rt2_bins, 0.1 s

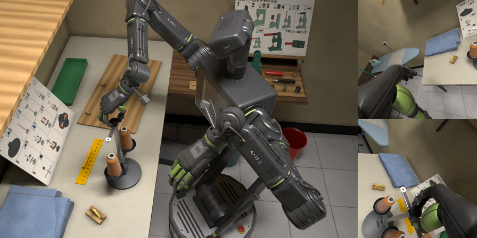R 456 -104 357, 2 -6 -100, 100 -2 2, 22, tips 14 28 124, 24 64 126, 6 66 125, -10 43 56, -22 41 51. L 342 258 447, 0 -1 -100, -100 0 0, 96, tips 15 12 123, 21 -106 124, 4 -106 125, -13 -107 122, -28 -104 102. Base. Camera 633 724 1311, -31 -58 -75, -89 45 2

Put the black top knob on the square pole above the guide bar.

0 128 129 128 130 128 126 192 128 125 128 128 130 128 128 130 128 128 128 128 128 128 128 128 128 128 128 128 128 0 128 128 128 128 128 128 128 128 128 128 128 128 128 128 128 128 128 128
